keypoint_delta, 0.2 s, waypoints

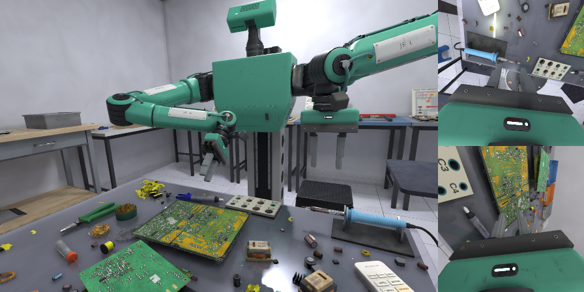R -51 225 636, -34 65 -68, -29 -76 -58, 26. L 240 157 490, 1 100 1, -90 0 43, 40. Base. Camera 333, -1 21 98, 100 5 0

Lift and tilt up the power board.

R501545501501499499502500499 L500500500 B500500500
